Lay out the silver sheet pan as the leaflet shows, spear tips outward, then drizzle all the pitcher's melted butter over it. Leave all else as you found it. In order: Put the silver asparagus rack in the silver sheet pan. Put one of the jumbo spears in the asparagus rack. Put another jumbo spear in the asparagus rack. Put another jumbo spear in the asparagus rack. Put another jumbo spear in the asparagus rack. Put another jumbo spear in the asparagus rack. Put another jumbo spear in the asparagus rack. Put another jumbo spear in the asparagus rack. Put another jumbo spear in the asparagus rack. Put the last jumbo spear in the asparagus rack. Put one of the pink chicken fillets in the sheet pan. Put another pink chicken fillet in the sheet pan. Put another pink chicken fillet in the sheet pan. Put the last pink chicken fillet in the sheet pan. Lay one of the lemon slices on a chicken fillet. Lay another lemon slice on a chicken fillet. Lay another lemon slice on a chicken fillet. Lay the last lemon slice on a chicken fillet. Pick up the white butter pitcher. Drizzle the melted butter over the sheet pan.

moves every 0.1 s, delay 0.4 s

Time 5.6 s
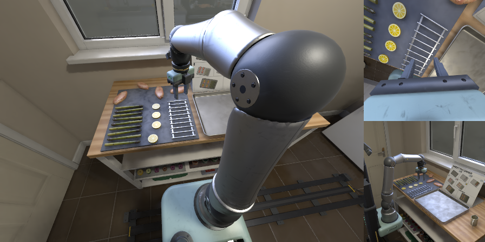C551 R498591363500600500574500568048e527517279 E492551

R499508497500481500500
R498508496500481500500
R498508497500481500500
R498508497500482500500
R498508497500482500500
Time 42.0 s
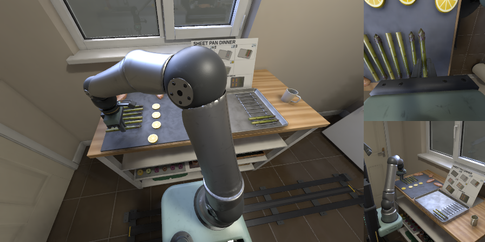C551 R430613331499600500518501402012e504525291 E492551

R553499509
R553500510
R554500509500501499500
R553500509
R553500509
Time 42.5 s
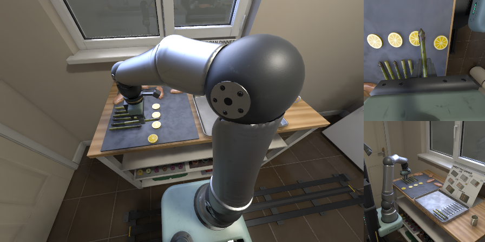C551 R457606336499600500518501402012e519518279 E492551

R553500510
R553500510
R553500509
R553499509
R553500509
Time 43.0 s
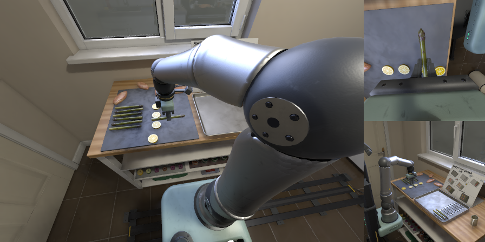C551 R486606341500600500517500401012e527516268 E492551

R553500510
R553500509500501500500
R553500509
R553500510
R553500510
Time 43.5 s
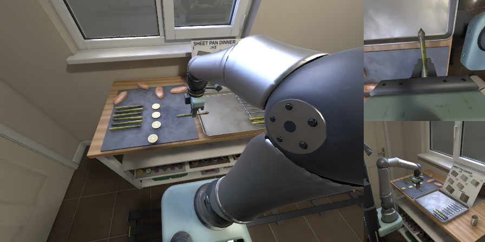C551 R516606347500600500517500401012e531515263 E492551

R553500509
R553499509
R553500509
R553500509
R553500509500501499500
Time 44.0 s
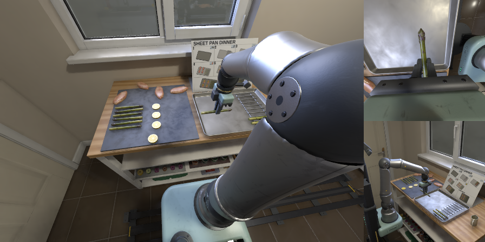C551 R545606352499600500516500401012e533515267 E492551

R553501510
R552503510
R552506509
R552511509
R549515509
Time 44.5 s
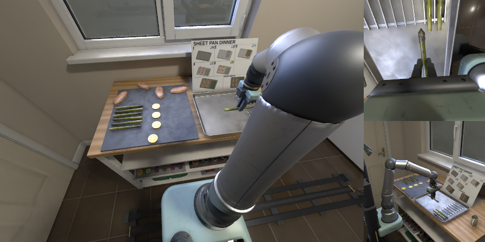C551 R574606357500600500515500401012e537517278 E492551

R541517507
R531517505
R516511503
R505504501
hold
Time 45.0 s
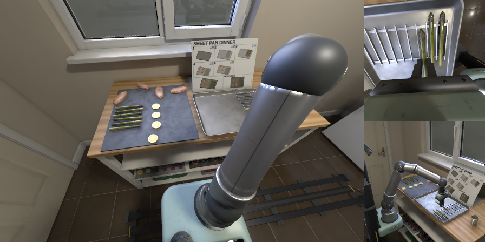C551 R602611362500600500515500401012e547523294 E492551

hold
R498509501
R498517501
R499516501
R500510500
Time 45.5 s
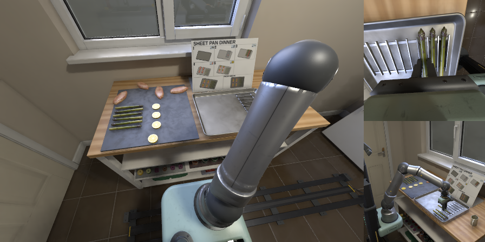C551 R609615363500600500515500401012e551526300 E492551

hold
R500501500500501500510
R499500500500501500507
hold
R500500500
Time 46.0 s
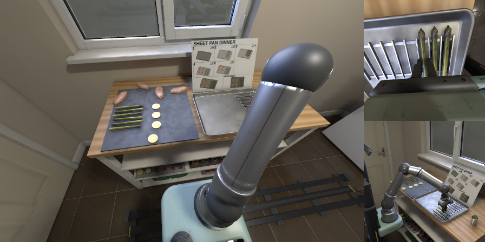C551 R608622363500600500515500401012e552527302 E492551

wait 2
R499482500
R494464499
R480461497
R464470495500500500503
R453481494
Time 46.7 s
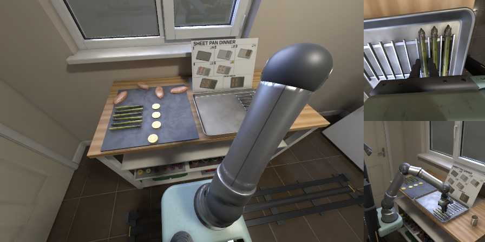C551 R608622363500600500515500401019e552527302 E492551

R449490493
R447496493
R446499492
R446500493
R446500493
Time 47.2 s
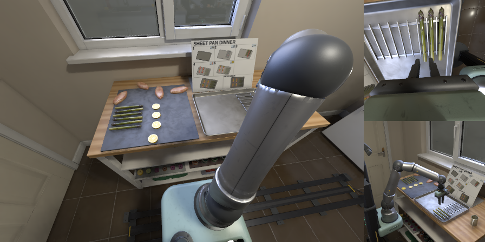C551 R594605361501600501515500401022e544521290 E492551

R446500493500501501500
R446500493
R447500493
R447500492
R446500493
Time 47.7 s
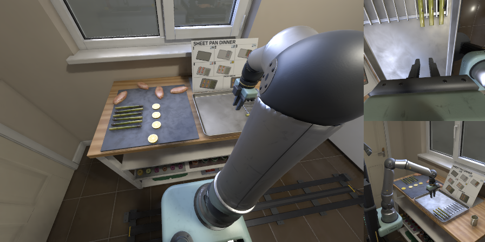C551 R564604357501600501515500401022e536517276 E492551

R446500493
R446500493
R446500493
R447500493499501500500
R447500493
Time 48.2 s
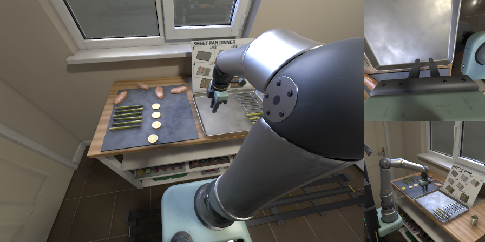C551 R534604353500600501514501401022e532515268 E492551

R446500493
R446500493
R447500493
R446500493
R446500493
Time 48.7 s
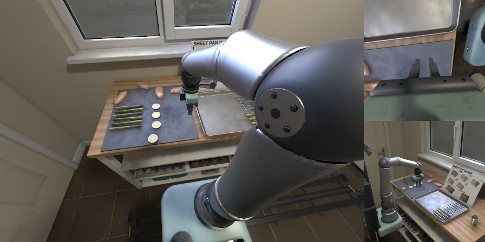C551 R505604349501600500513500401022e530515268 E492551

R447500493
R446500492
R446501492500501501500
R446501493
R446501493
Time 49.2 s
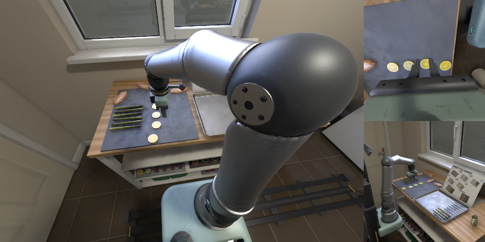C551 R475604345501600500513500401022e524517275 E492551

R446503493e475512523
R449506493501500500500e474514522
R457510495
R466511495
R482507498
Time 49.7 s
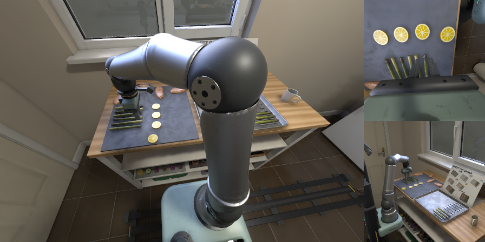C551 R445605341500600500512500401022e512521286 E492551

R494502499
R500500500
hold
R501502500
R506514501
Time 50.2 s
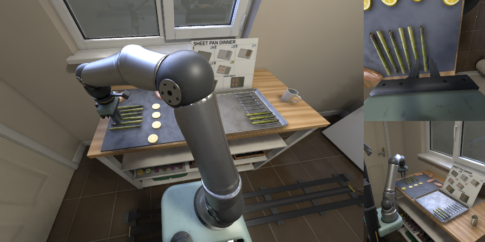C551 R425609338501600500512500401022e500527294 E492551

R510526502500499500500
R507528502
R502523500
R500517500
R500511500
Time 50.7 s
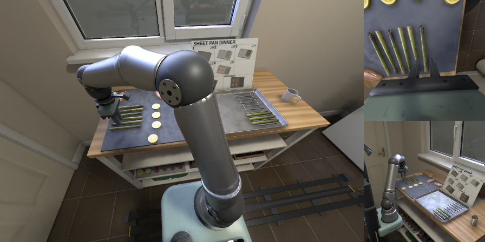C551 R425612338500600500512500401022e500527294 E492551

R500505500
hold
hold
R500500500500500500495
hold
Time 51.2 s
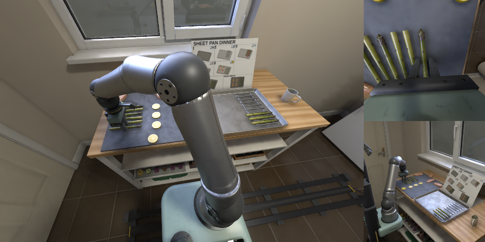C551 R427623339500600500512500401022e499529296 E492551

R500500500500500500495
hold
R500500500500500500496
hold
R500500500500500500496
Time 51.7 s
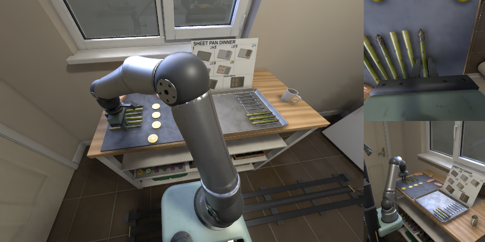C551 R427623338500600500512500401014e499529296 E492551

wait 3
R502482501
R506465501
R520461503
R535470506
R546480508
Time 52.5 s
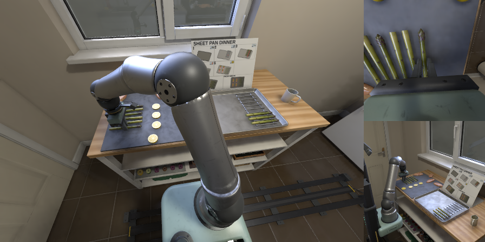C551 R427623338500600500513500401012e499529296 E492551

R551490508
R553497509
R553499509499499500500
R553500510
R553500509
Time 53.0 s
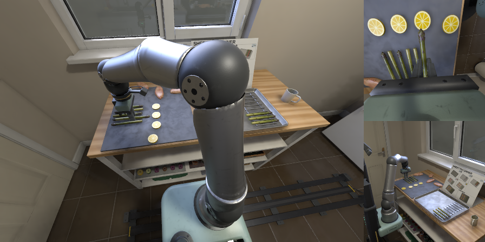C551 R444606342500600501512501401012e510522288 E492551

R553500509
R553500509
R553500509
R554500509
R553499509
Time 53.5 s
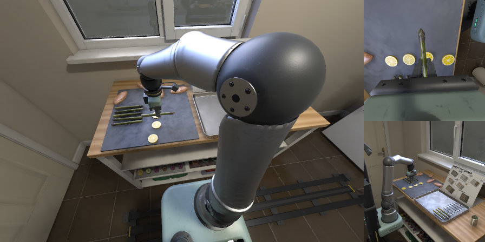C551 R473606347499600500513500401012e522517278 E492551

R553500509
R553500510
R553500510
R553500509
R553500509500499499500
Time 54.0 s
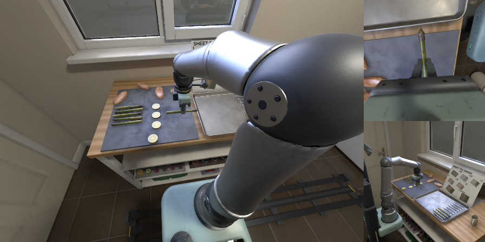C551 R503606352499600500513500401012e528516271 E492551

R553500509
R553500509
R553500509
R553500510
R553500510
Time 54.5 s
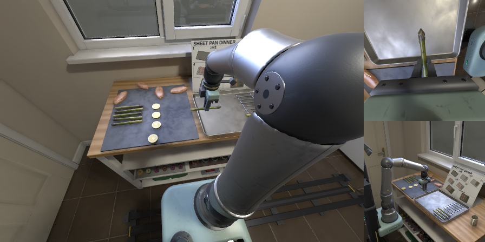C551 R532606357500600500514500401012e532516272 E492551

R553500509
R553500509
R553501509
R552503509
R553505509
